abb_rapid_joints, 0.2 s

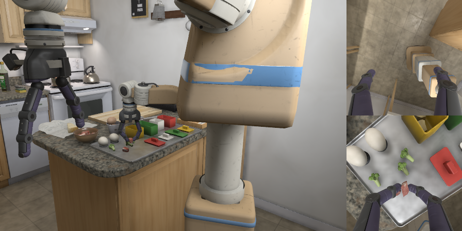R joints 19 8 -8 79 26 -93 134, 428 -352 965, 8 -14 -99, -90 -44 -1, 12, tips 0 -14 146, 0 15 146. L joints 114 48 -102 133 -84 16 -95, 295 286 1221, 0 0 -100, 0 -100 0, 126, tips 0 75 146, 0 -74 147. Torso joints 742. Base. Camera -10 661 1376, 22 -94 -27, -97 -23 1
T_ROB_R: MoveAbsJ [19.0,7.6,-8.2,78.6,25.7,-93.0,133.8], vmax, fine, tool0;
T_ROB_R: g_MoveTo 11.8;
T_ROB_R: Set_thumb [0.0,-13.9,145.6];
T_ROB_R: Set_index [0.0,14.5,145.7];
T_ROB_L: MoveAbsJ [114.0,47.7,-101.5,133.3,-83.6,16.0,-95.1], vmax, fine, tool0;
T_ROB_L: g_MoveTo 126.1;
T_ROB_L: Set_thumb [0.0,74.6,146.0];
T_ROB_L: Set_index [0.0,-74.0,146.6];
Set_torso [742.4];
Set_base [0.0,0.0,0.0];

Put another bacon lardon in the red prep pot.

T_ROB_R: MoveAbsJ [16.6,12.5,-9.0,87.9,25.8,-97.5,131.1], vmax, fine, tool0;
T_ROB_R: g_MoveTo 0.0;
T_ROB_R: Set_thumb [0.0,-5.1,142.8];
T_ROB_R: Set_index [0.0,3.4,141.2];
T_ROB_L: MoveAbsJ [114.0,47.7,-101.5,133.3,-83.6,16.0,-95.0], vmax, fine, tool0;
Set_base [0.1,0.1,0.0];
